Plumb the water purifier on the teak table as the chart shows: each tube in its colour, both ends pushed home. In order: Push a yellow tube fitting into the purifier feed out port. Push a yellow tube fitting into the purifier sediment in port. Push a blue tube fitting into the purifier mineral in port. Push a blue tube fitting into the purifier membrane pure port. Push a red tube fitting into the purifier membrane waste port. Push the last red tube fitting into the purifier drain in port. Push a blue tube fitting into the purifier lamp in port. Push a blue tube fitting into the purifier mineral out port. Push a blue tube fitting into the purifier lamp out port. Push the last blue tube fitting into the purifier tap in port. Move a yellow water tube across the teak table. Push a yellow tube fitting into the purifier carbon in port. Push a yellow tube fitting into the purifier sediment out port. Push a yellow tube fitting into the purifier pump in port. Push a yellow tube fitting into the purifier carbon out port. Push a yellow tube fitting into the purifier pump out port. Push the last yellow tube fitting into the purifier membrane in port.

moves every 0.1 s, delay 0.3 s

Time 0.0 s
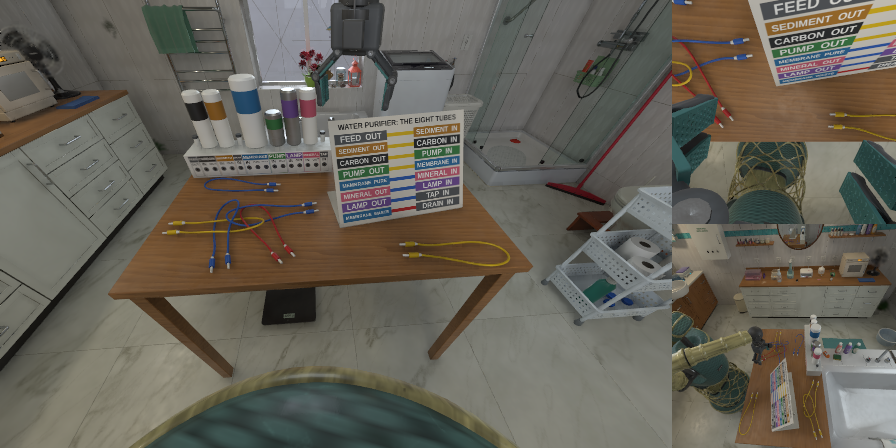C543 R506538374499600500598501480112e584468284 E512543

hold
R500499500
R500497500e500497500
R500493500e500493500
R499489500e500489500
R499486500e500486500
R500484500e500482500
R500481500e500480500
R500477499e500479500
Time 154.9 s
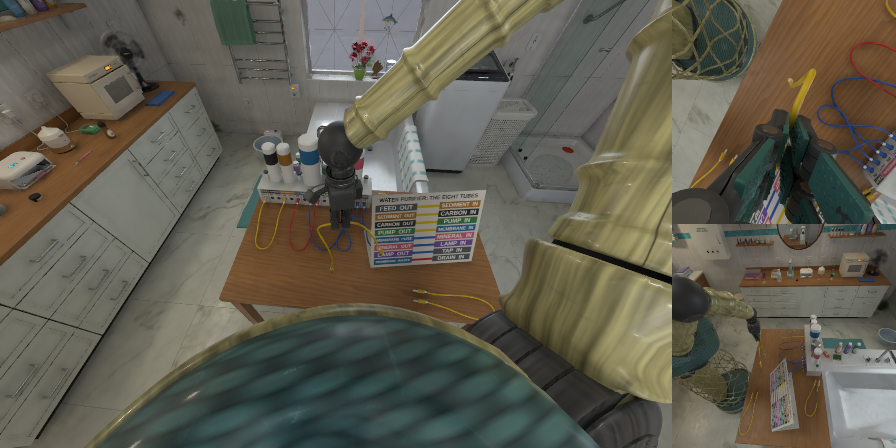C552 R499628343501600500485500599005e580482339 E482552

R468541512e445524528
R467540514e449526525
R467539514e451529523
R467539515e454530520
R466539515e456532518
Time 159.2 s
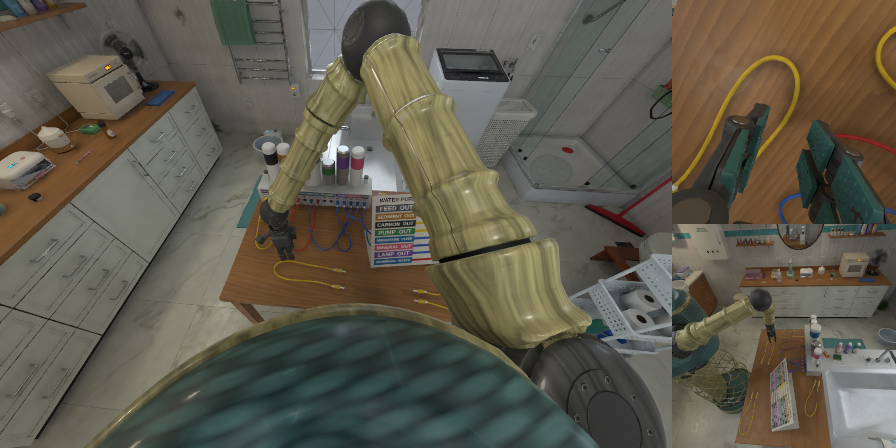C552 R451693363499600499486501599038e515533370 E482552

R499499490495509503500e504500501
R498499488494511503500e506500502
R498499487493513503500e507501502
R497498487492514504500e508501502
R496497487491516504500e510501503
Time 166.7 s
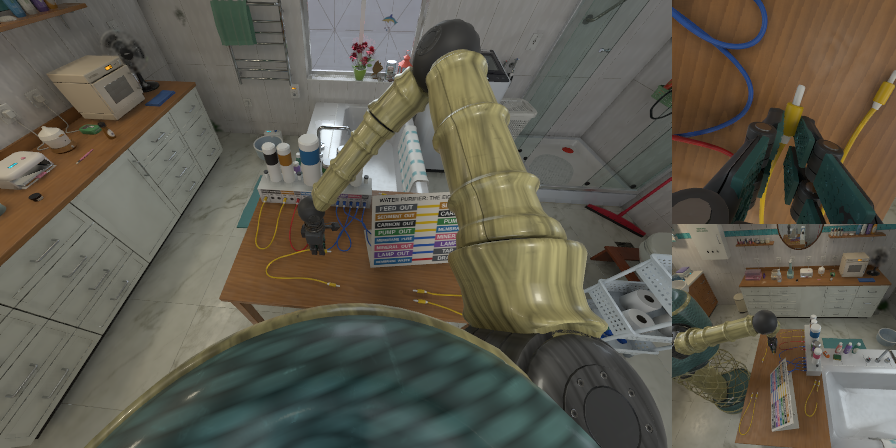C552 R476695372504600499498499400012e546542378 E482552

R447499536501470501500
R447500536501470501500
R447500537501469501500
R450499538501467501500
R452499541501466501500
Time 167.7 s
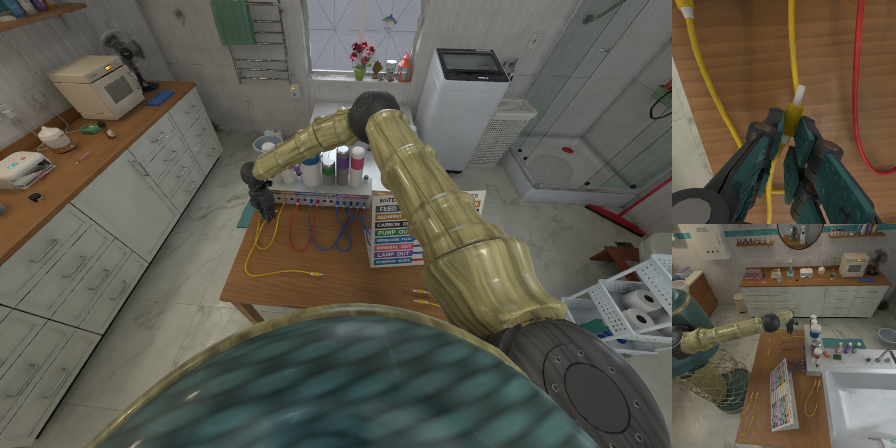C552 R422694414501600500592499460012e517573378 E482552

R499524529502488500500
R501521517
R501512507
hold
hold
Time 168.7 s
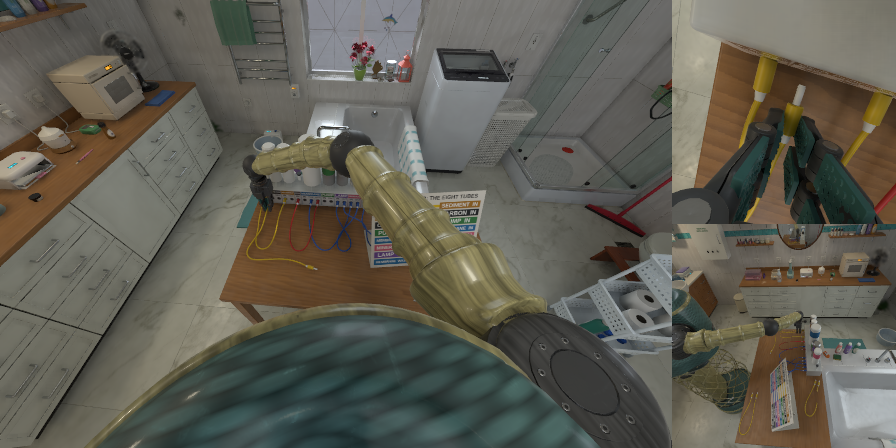C552 R418703433500600501600500492012e508591374 E482552

hold
R501501504
R502502508
R502501510
R501500511
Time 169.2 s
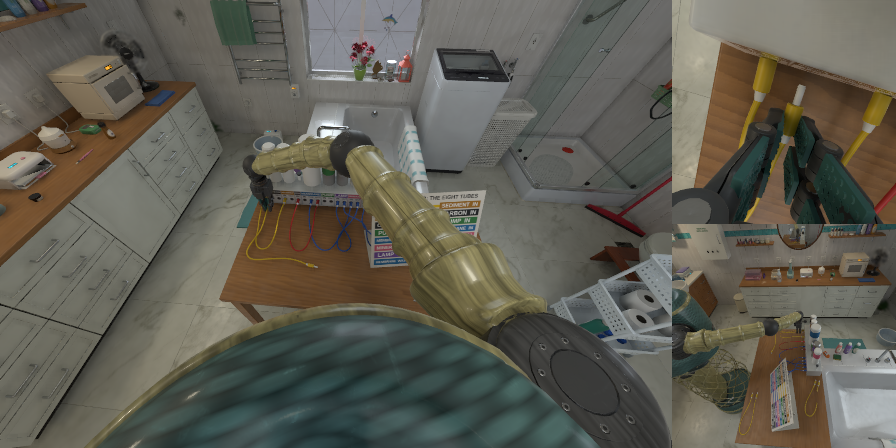C552 R418704433500600501600500492012e508592374 E482552

R501499515
R502500518
R501500514
R501500511
hold
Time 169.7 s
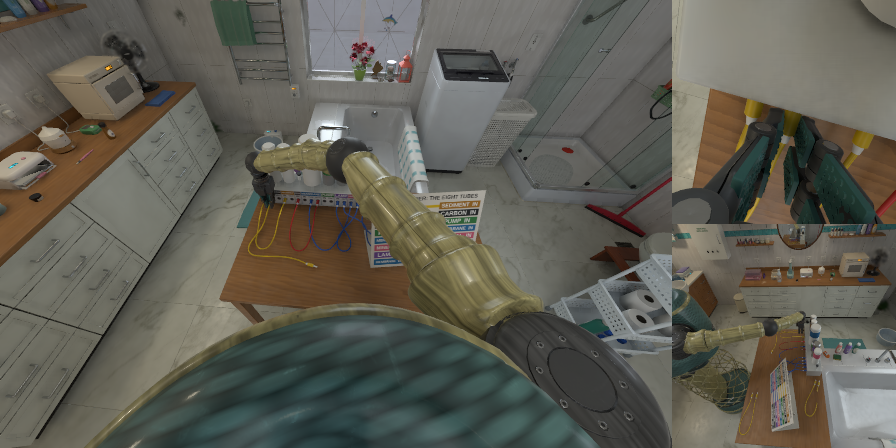C552 R418704439500600500600500492013e505596373 E482552

hold
R500500503
R499499500501500500510
R500499499
R499500498501499500500
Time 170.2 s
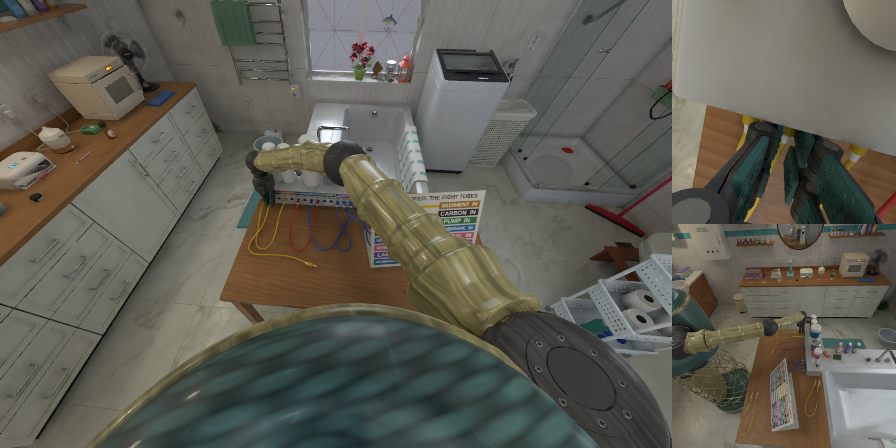C552 R418704440500600500600500492012e505596373 E482552

R499499498
R499497499
R499489499
R500479497500501500500
R504470490500505500500
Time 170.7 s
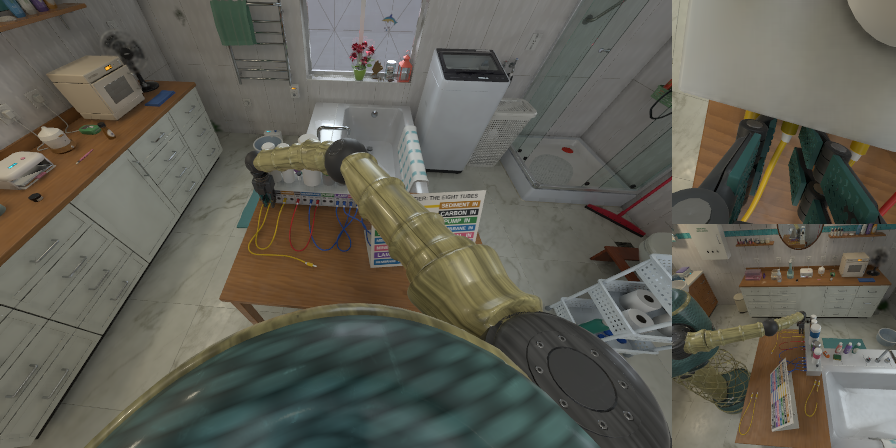C552 R418703439500600501600500493023e505595373 E482552

R508469482500509500500e521463511
R512480479500513500500e523465508
R515493477499516500503
R516500476499518500500
R517501474499519501504
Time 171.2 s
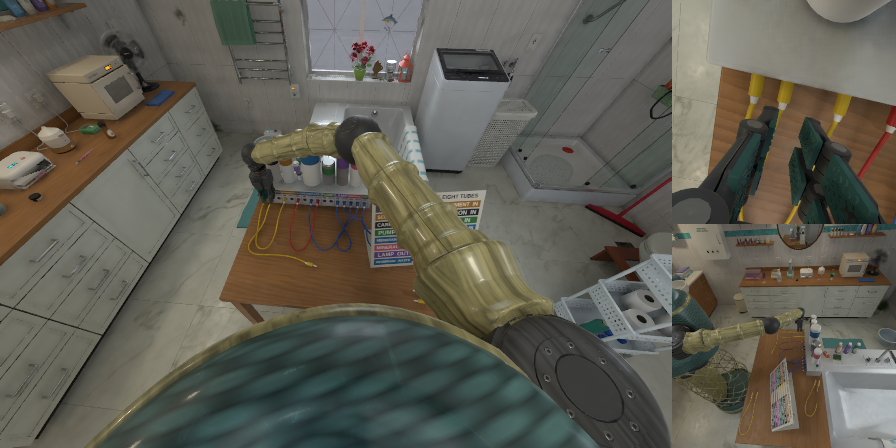C552 R421690433500600502598500480023e514579377 E482552

R521500465500525501500
R527501455500531500500
R530502450499534500500e521467501
R531502450499535500505
R531502451499535500500
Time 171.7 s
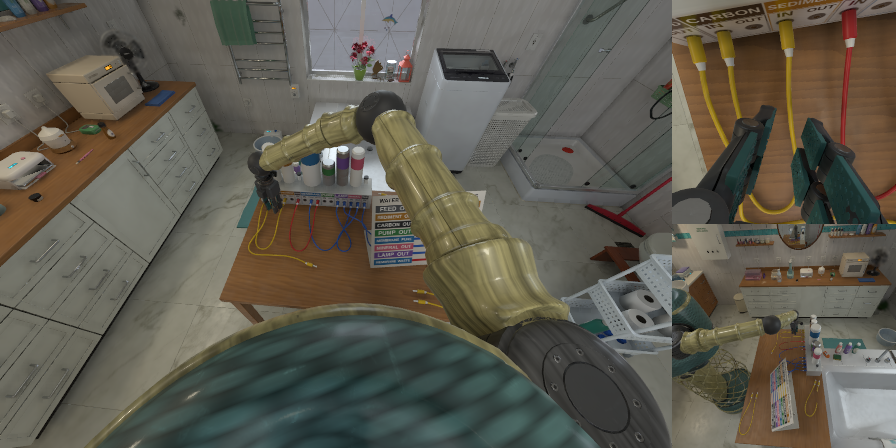C552 R433691415501600503580501441027e526567380 E482552

R530502451499536500500
R530502450498536499500
R531502450498535499504
R531502451499535499500e500474494
R529503452499534500500e497477494
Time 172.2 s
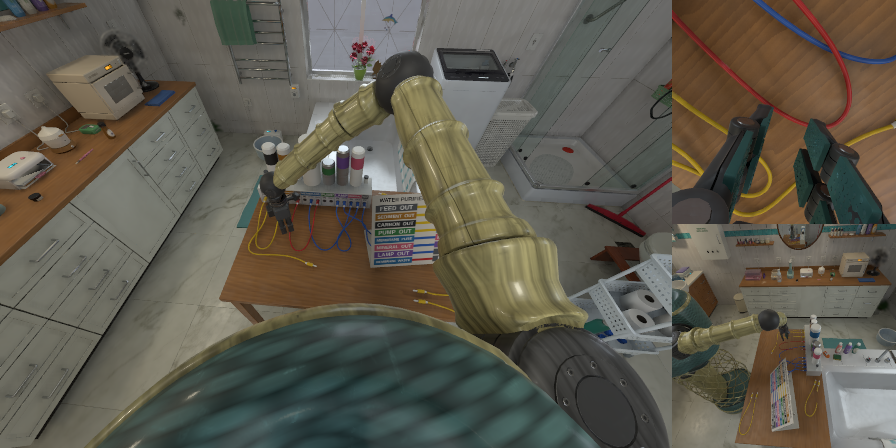C552 R450692389502600501526501403032e533550379 E482552

R526510456499531500500e495487496
R522517464499525499500e491498498
R513521478499515499500e491509501
R505520492499506500500e492513502
R502513498499502500500e496510502
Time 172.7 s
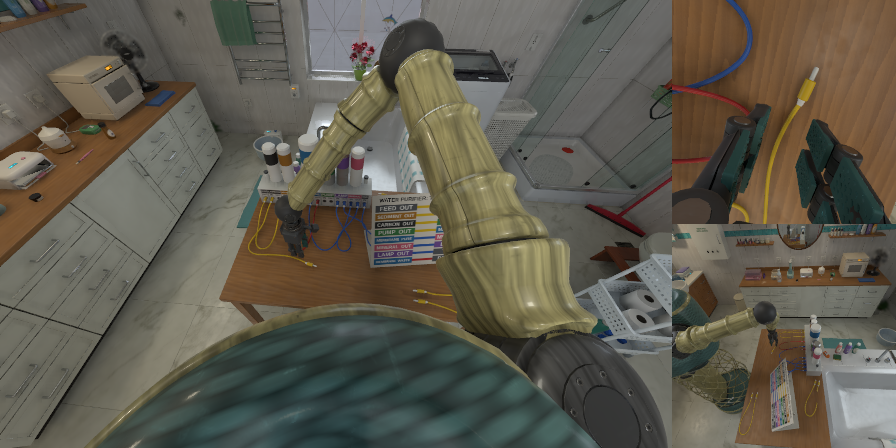C552 R465696365503600500468501405036e531540377 E482552

R500505499
hold
hold
R501509503500498500490
R502518505500497500500
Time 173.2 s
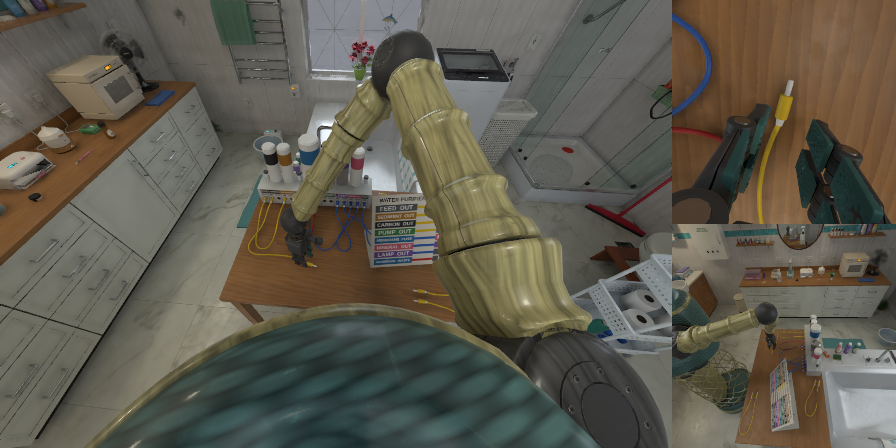C552 R466702363503600499462500407036e529544377 E482552

R502522503500498500500
R500520500
R499513500
R500506499
hold
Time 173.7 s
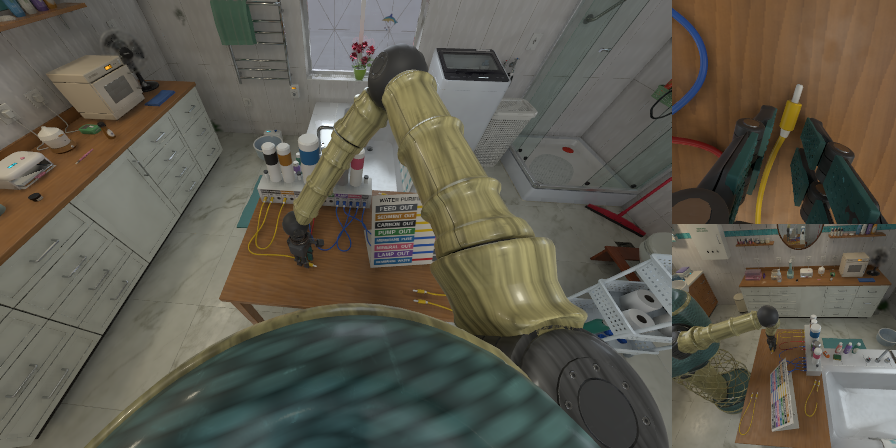C552 R467711364503600499465500406026e528551378 E482552

R501501500
hold
R500501500500500500490
R500501500500500500490
R500501500500500500490
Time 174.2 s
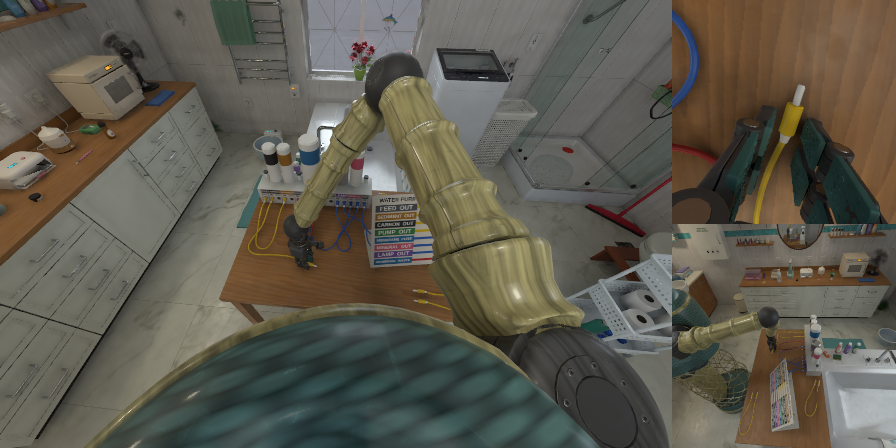C552 R467712364502600499465500406026e527552379 E482552

R500500500500500499492
R500500500500500499493
R500500499500500500493
R500500500500500500494
R500500500500500500494
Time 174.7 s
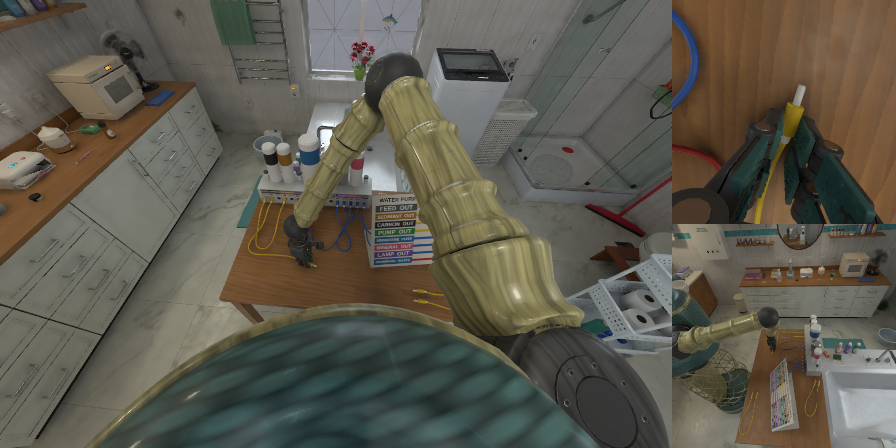C552 R467712364503600499465500406013e527552378 E482552

hold
hold
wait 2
R500489500
R500476503500499500500
R498464513500495500500
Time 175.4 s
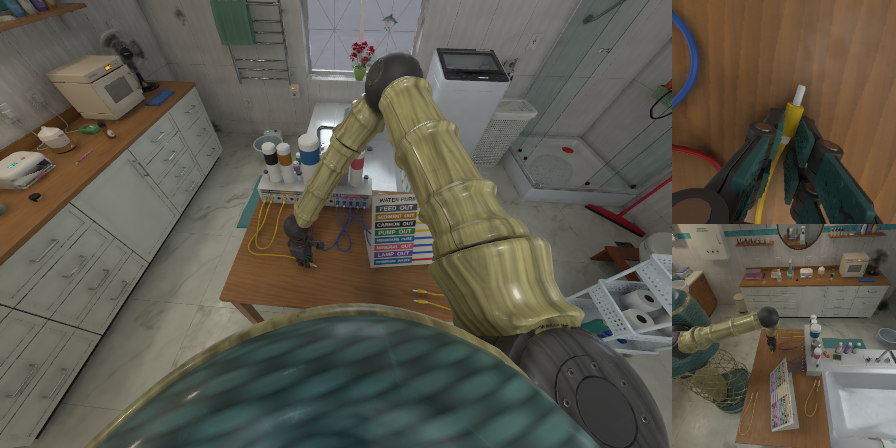C552 R467712364503600499465500406012e527552378 E482552

R497459524500489500500
R495463536500480500500
R495472544500472500500
R494477548500468501500e535510505
R495479549500467501500
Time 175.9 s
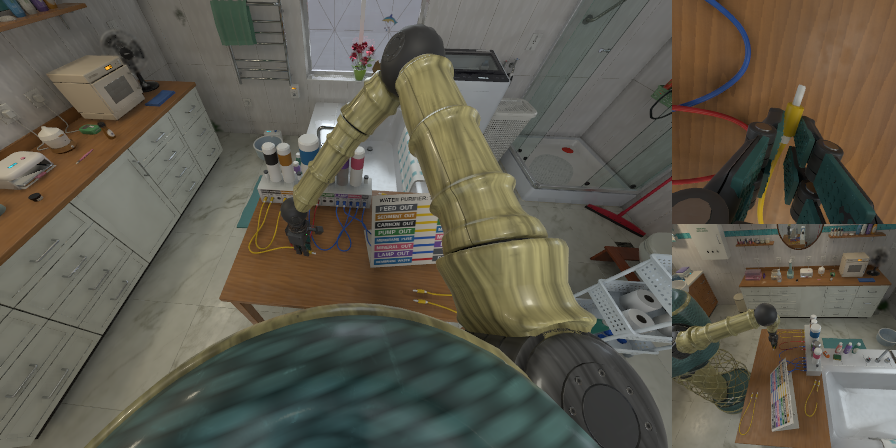C552 R466694374502600500482500402012e537541377 E482552

R497483550501466501500
R496488550501465501500
R496494551500465501500
R498500553500464501500
R494505549500464501500
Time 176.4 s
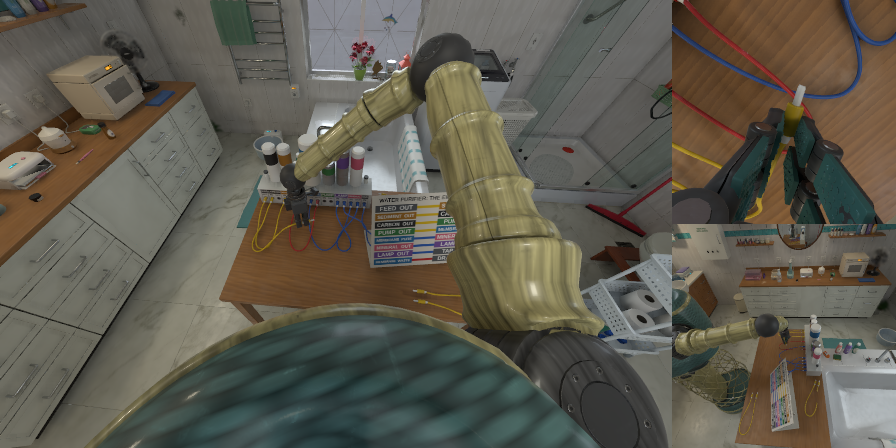C552 R463684401500600500543500410012e550548380 E482552

R486509541500464501500
R473513528500464501500
R460517514500464500500
R459525509501469500500
R467532510501477500500
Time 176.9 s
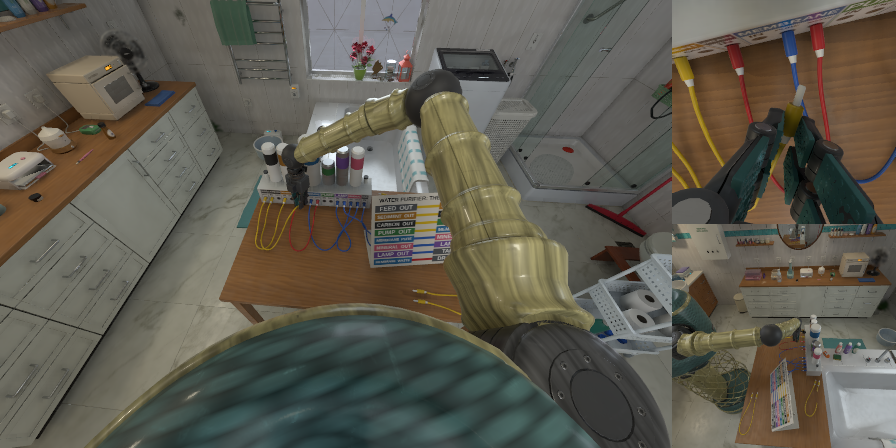C552 R456687424499600497590500457012e548565382 E482552

R480533511501486501500
R491527510501494501500
R496517506
hold
R499501499
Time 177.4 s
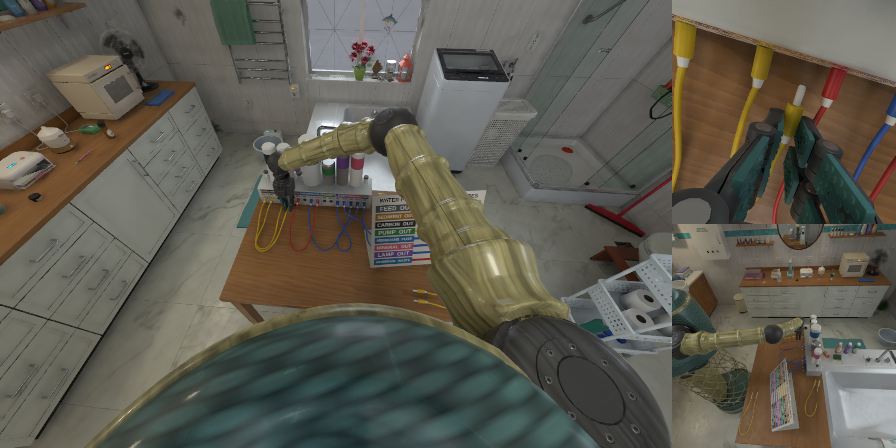C552 R442702430500600496600500493012e532583381 E482552

hold
hold
R501500501
R501500505
R501500508
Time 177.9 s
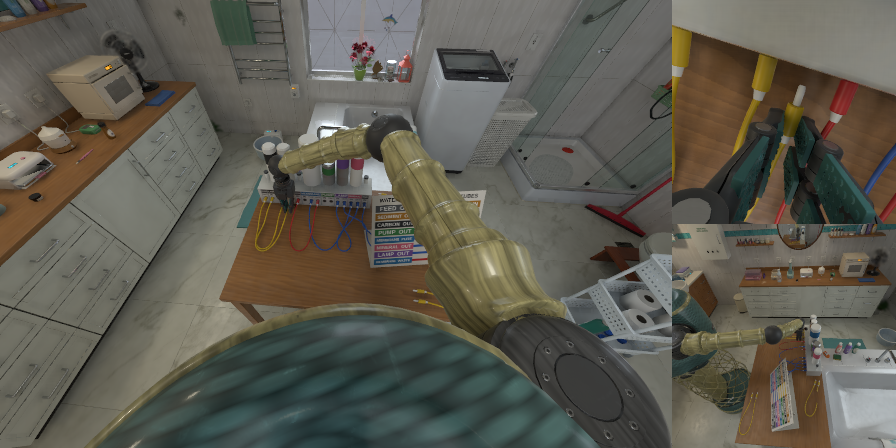C552 R442704431499600497600500493012e531584381 E482552

R501500510
R501500512
R501500515
R502500520
R501501516
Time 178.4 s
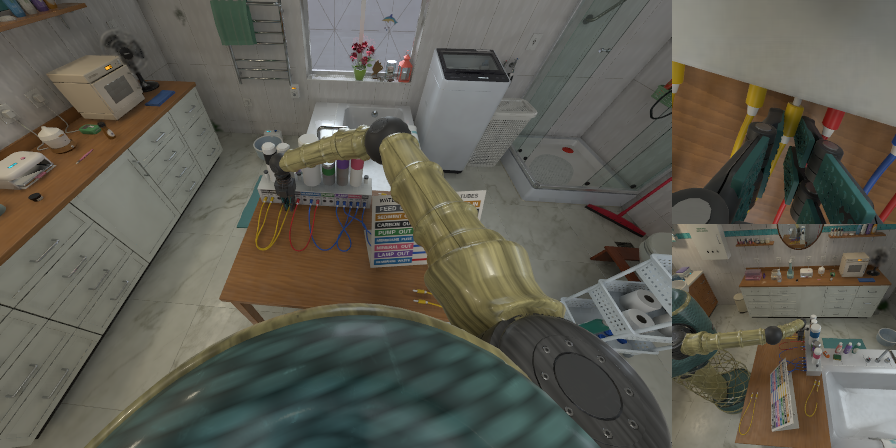C552 R442704435499600496600500492012e530586381 E482552

hold
hold
R500500503502500500500
R500500500502500500510
hold
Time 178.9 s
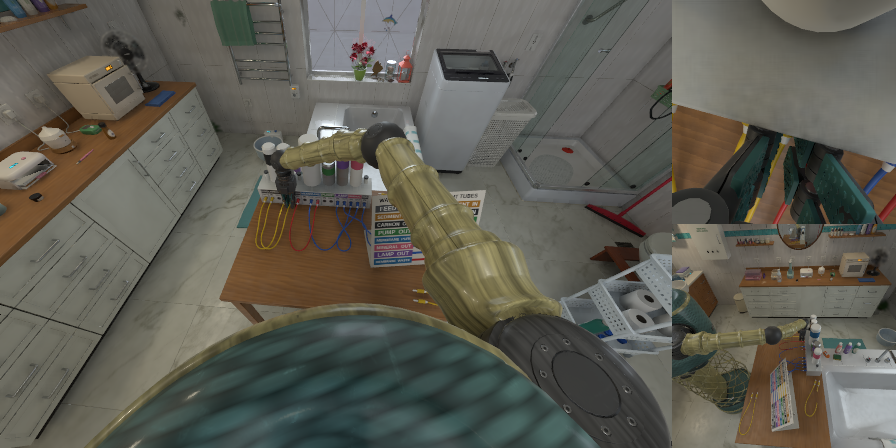C552 R442704439499600495600500492012e528589381 E482552

R500499499
R498499498
R498498498
R499491498
R500480498
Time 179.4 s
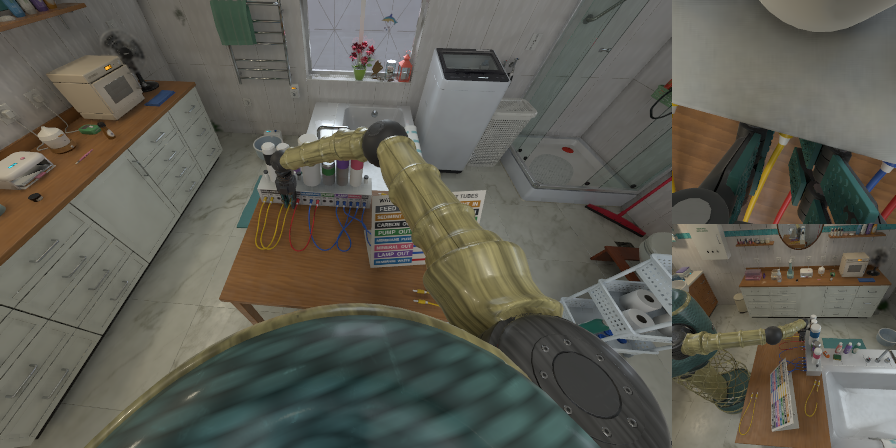C552 R442704438499600497600500492023e529587380 E482552

R500469497
R500463497e506472503
R501457498
R501453499499500499504
R500450500
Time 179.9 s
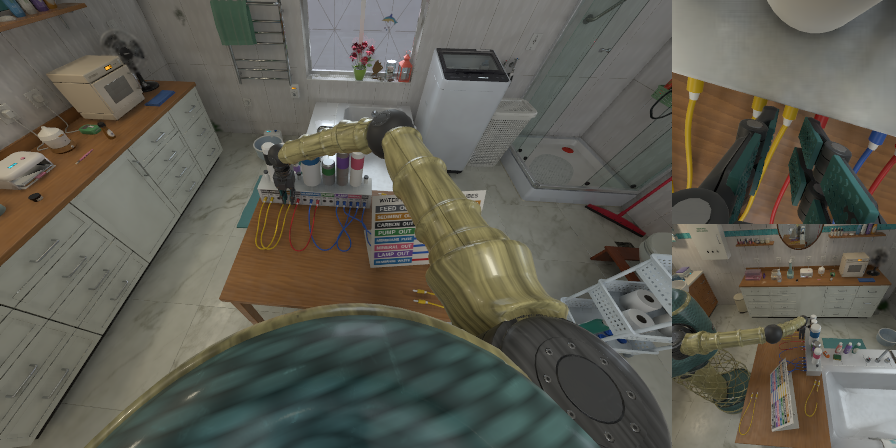C552 R442691437499600498600500493023e532578381 E482552

R499450499499500500506
R499450500
R500449500
R500448500
R500449500500500500504
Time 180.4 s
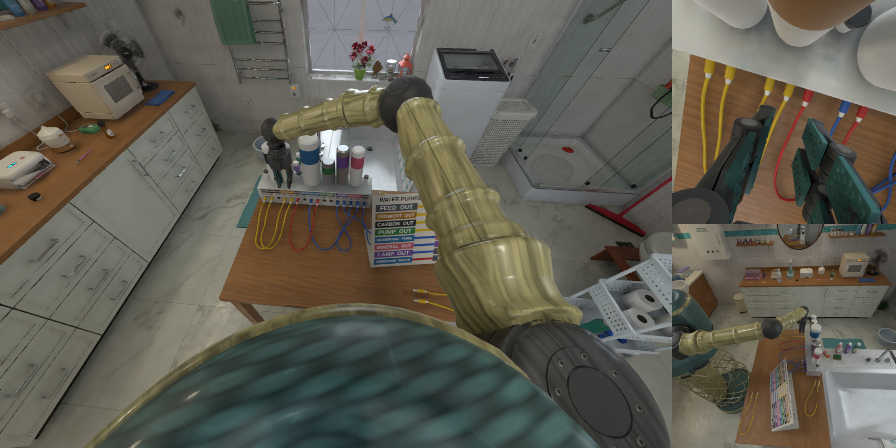C552 R442665437500600497600500493029e538561381 E482552

R499449500e504472496
R499449500e502471495
R499449500
R500451499499500499504
R500452500
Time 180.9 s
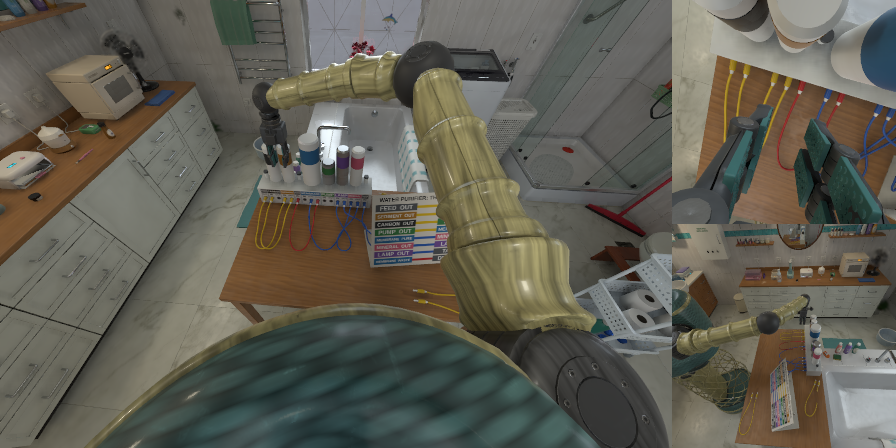C552 R442637437499600497600501493033e542546379 E482552

R499455500
R499466500
R500476500
R500488500
hold
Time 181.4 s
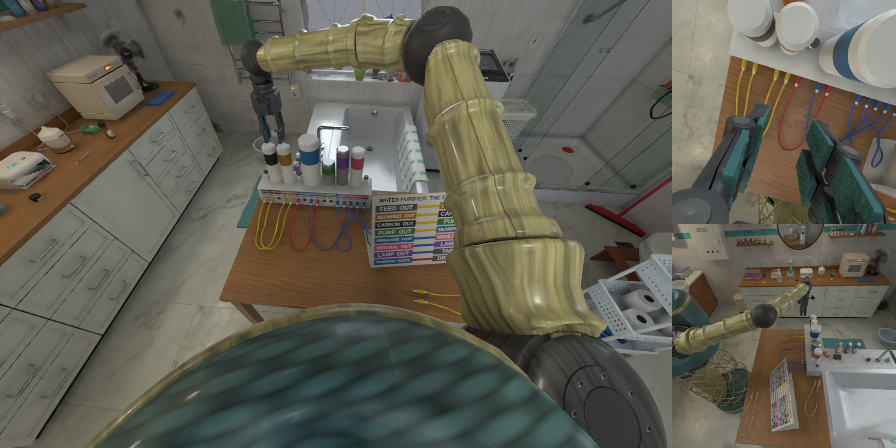C552 R442613437500600497600500493037e543535376 E482552

hold
hold
hold
R500500500501501500500
R501501503502501500500
R502502507504501501500
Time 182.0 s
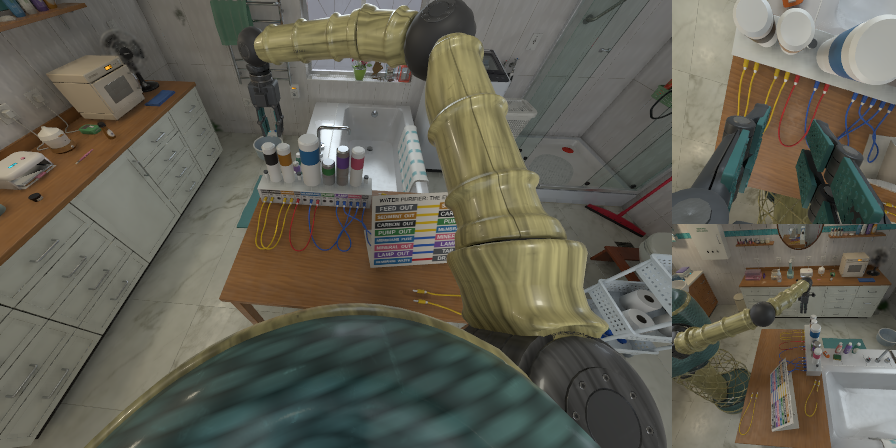C552 R442610437500600496600500493037e543534375 E482552

R503503511505502501500
R504503514507502501500
R504503518509502502500
R505504521511503503500
R507504524512503503500e511502501
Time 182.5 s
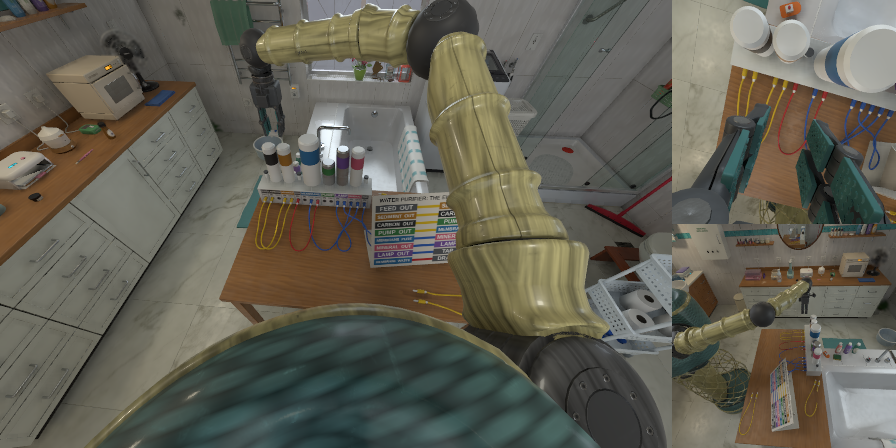C552 R443611441499600503599501490037e544533375 E482552

R507503526514502504500e514503501
R506502529515502505500e513501500
R506499530516502505500e512500500
R506498530517501506500e517500499
R505497529518499507500e518500499
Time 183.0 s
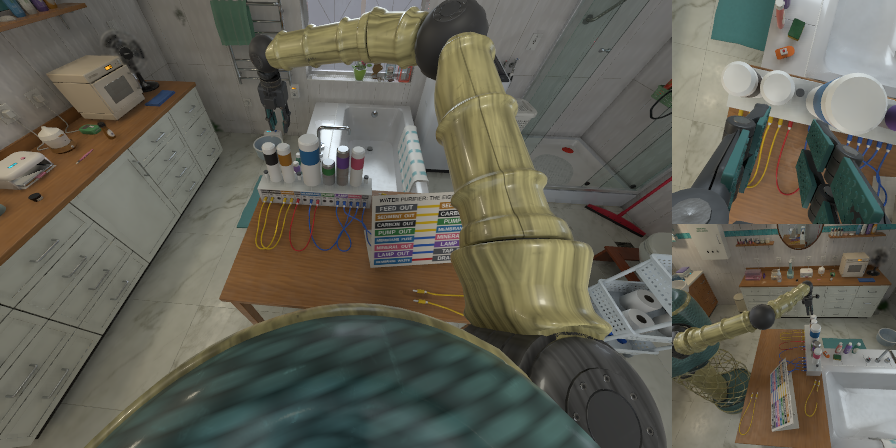C552 R446613453494597525599510487037e550533376 E482552

R503495527518497508500e518500499
R502493525518496509500e519501499
R500491521517494510500e520501499
R498490516516492511500e521501498
R496490510516490511500e521501498
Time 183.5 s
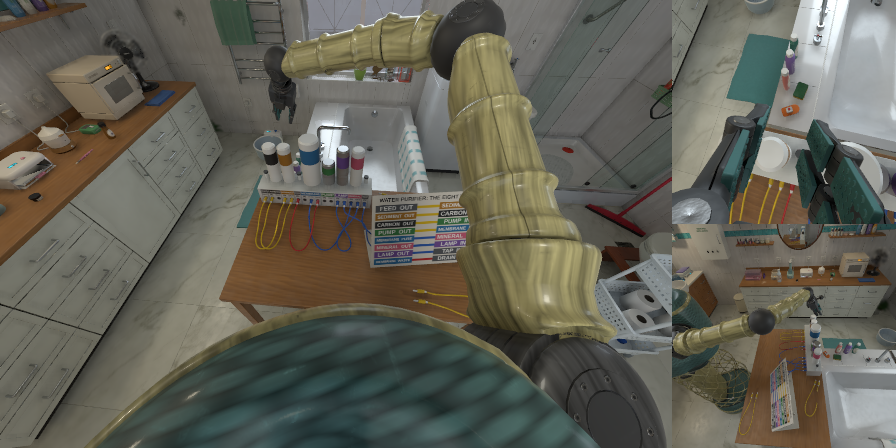C552 R449611470481583553596526493037e558534376 E482552

R495492504514487511500e522502498
R494491499513485510500e521502498
R497492496512484508500e520501497
R502493496512482505500e519498496
R509494500512481501500e516494495
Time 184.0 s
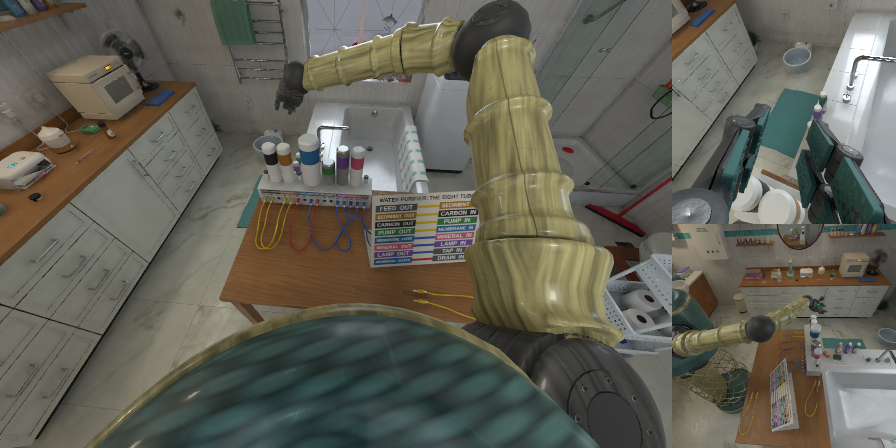C552 R447607476456559567588543520037e568534375 E482552

R517496502512481496500e514491494
R523499503511480492500e511488493
R528503501509480490500e510486492
R534507499507481488500e509485492
R540513496505481485500e509485492
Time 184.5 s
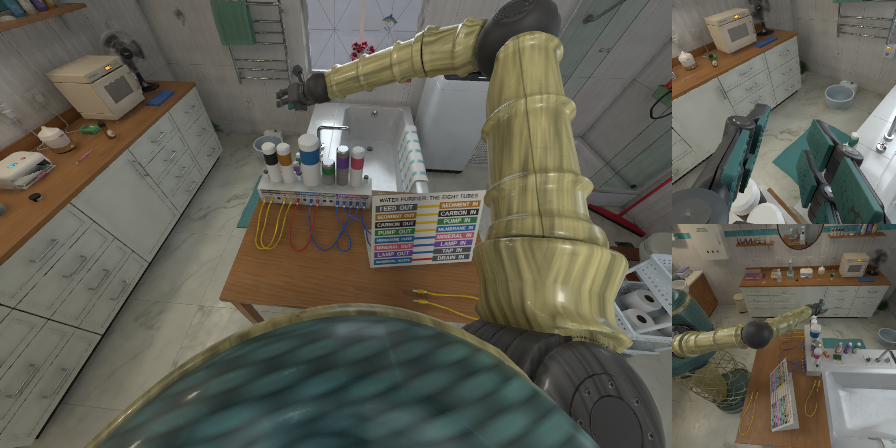C552 R451604476433544560574536556037e576531372 E482552

R545517494503482484500e508486492
R549520492500484482500e507486492
R554521491499485481500e507486492
R559521491497487480500e506487492
R562520491496489479500e505488492
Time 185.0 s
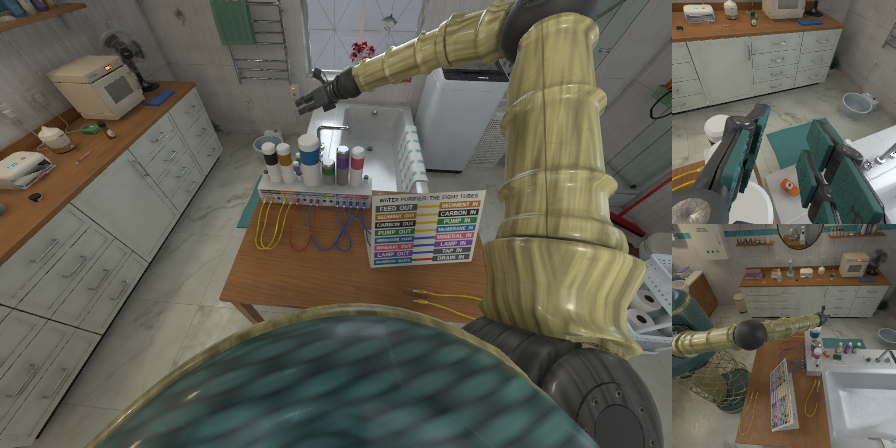C552 R472610475428556540555512582037e582524368 E482552

R566518491495490479500e505488492
R567515490494492479500e504488493
R566513490493494479500e503489493
R564509490493495480500e502490494
R562506491494496481500e502491495
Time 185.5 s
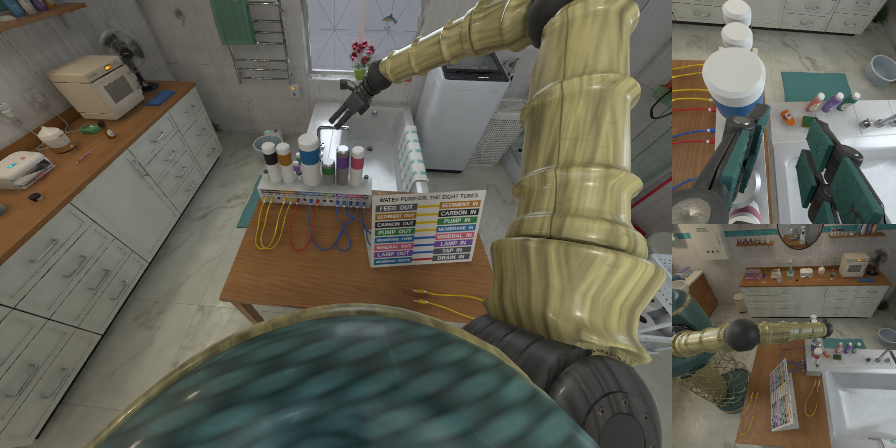C552 R506621470446581522537500593037e587518363 E482552

R558503492494498483500e502492495
R553501491494499484500e501494496
R548499492495499486500e501494496
R541498493496499488500e500495497
R534497494496500490500e500496498
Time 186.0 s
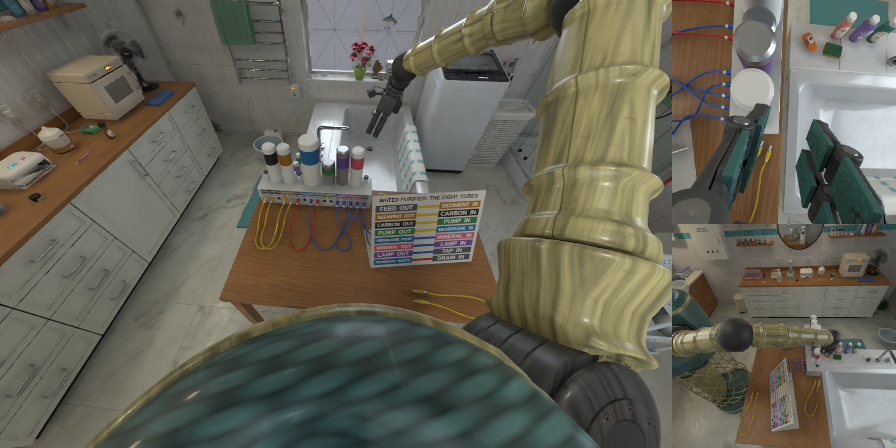C552 R541626466475597509530499595037e591514360 E482552

R526497495497500491500e499497499
R518497497498500493500e499498499
R510498497e499499500
R504498498499500499500
R500499499
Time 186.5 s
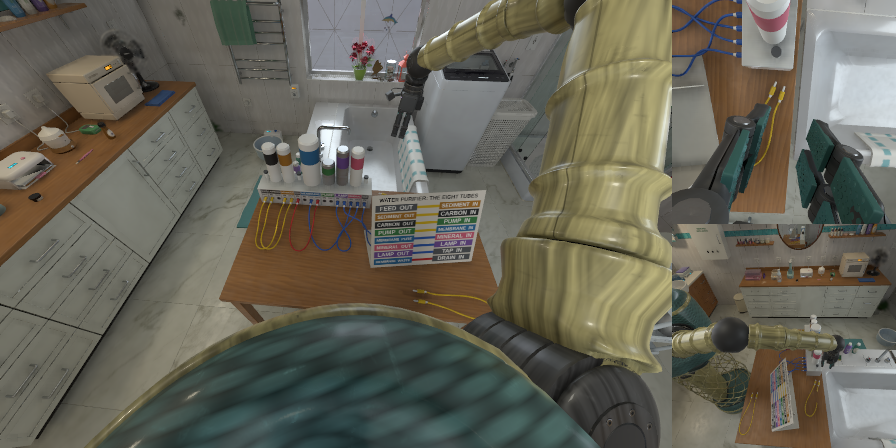C552 R560625463494600502529500596037e592512358 E482552

hold
hold
hold
hold
hold
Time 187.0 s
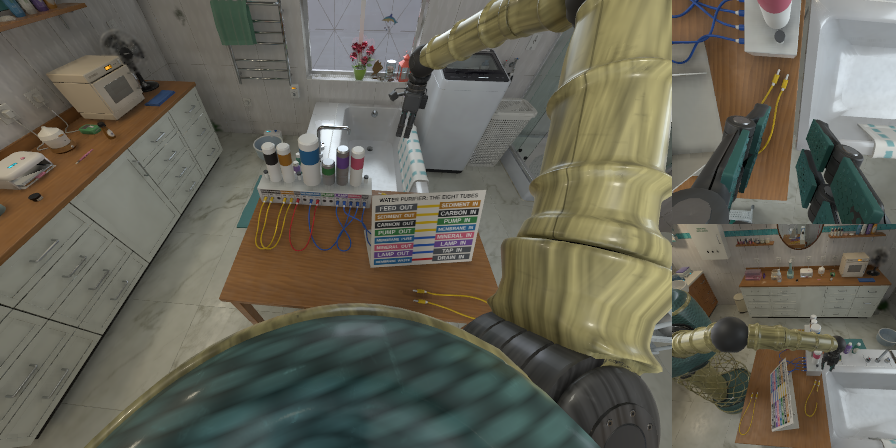C552 R563625462496600501529500596037e592512358 E482552

R498499500
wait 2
R499499499
hold
R499501499
R499511499
R500523499
R500536500
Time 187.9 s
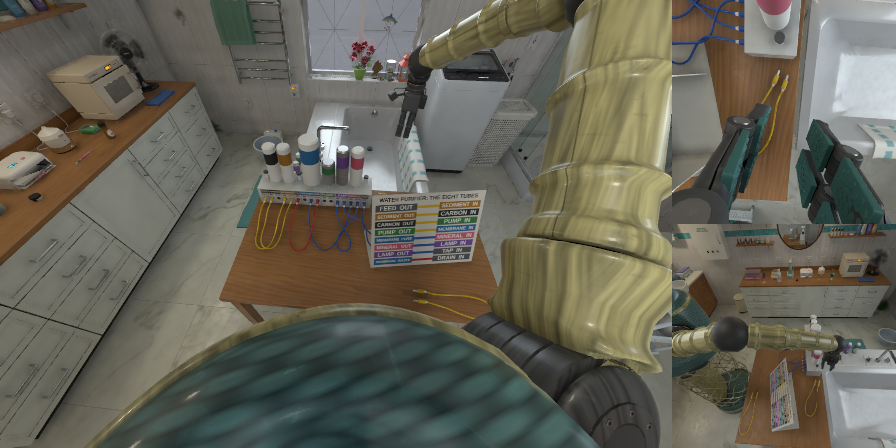C552 R562625462496600501529500596037e591512358 E482552

R500546500
R499550500
R499551500
R499552499
R500552499e496531514
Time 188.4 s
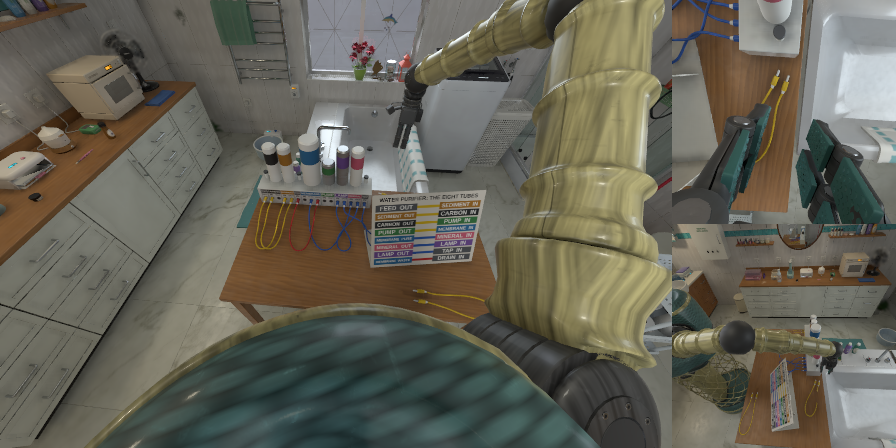C552 R562642462496600500530501596037e589522364 E482552

R500551499e497532513
R500552499e496533512
R500551500e495535512
R499551500e495536510
R499549499
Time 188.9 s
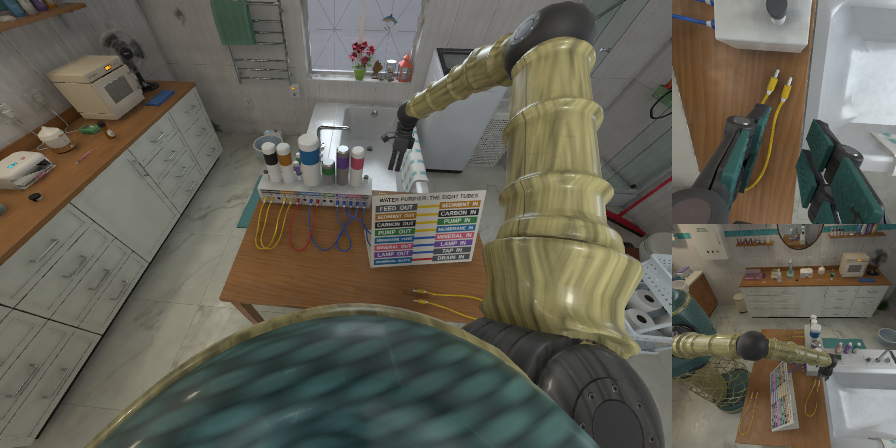C552 R562671462496600500530501595037e586540372 E482552

R499544499
R499533500
R499522499
R499510499
hold
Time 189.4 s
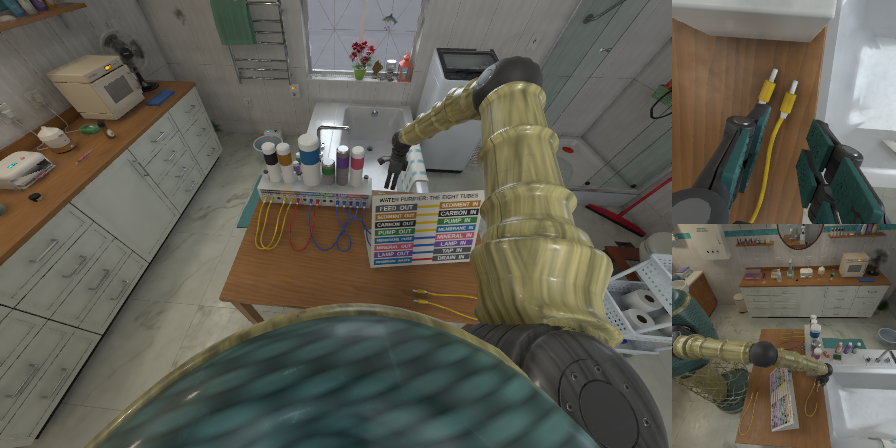C552 R562698462496600500530501595037e583558377 E482552

hold
hold
R500508499500502498483
R499518499500503498500
R499522500500502499500
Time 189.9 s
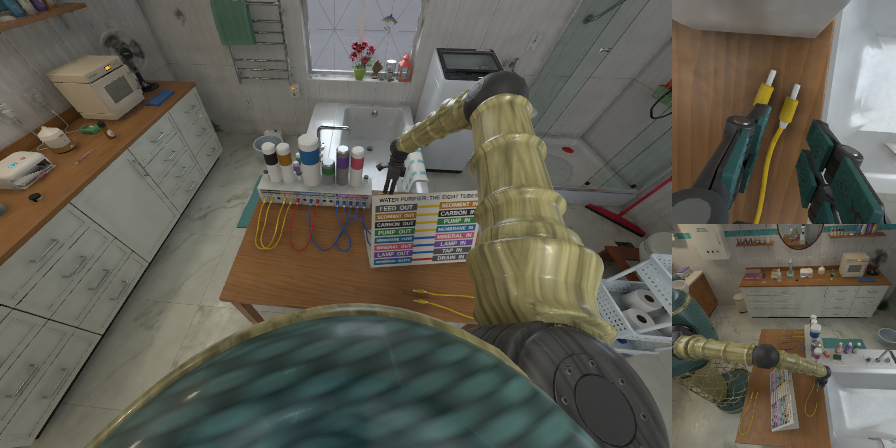C552 R562702462496600501530500595037e582560377 E482552

R500519500
R500512499
R499506499
hold
hold
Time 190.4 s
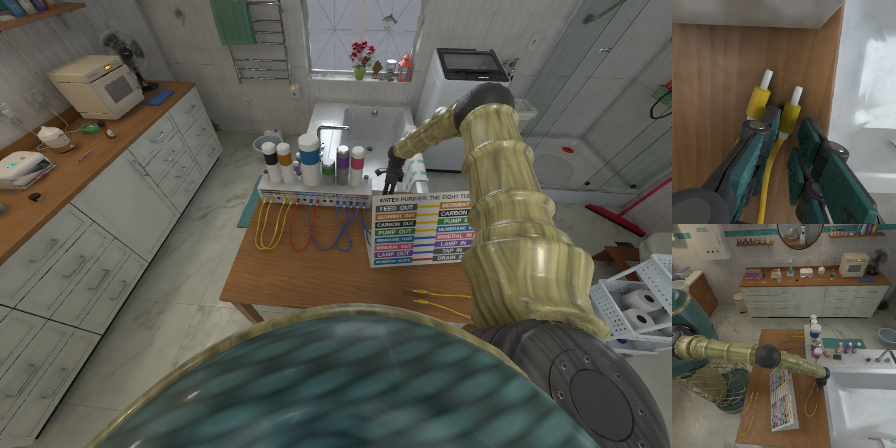C552 R562711462498600500533500595020e579568379 E482552

R500499500500500499480
hold
R500499499500500500500
hold
hold
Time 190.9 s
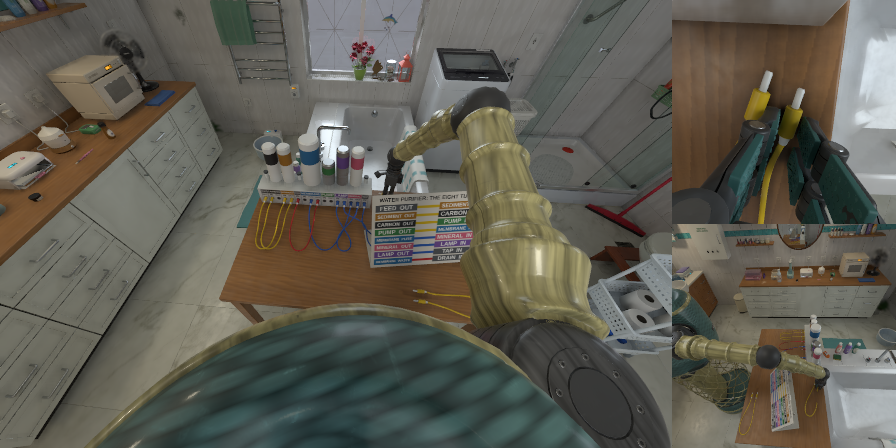C552 R562712462499600501533500595016e578568379 E482552

hold
R499500500
R499499500
R499491500
R500480499
R500466499
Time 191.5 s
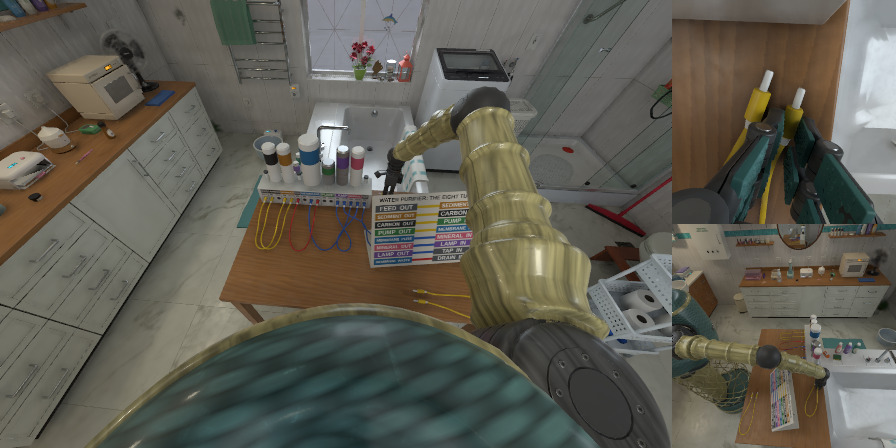C552 R562712462499600501533500595012e579568379 E482552

R499454498
R498447496
R499445493e511456488
R499445492e512457486
R499445492
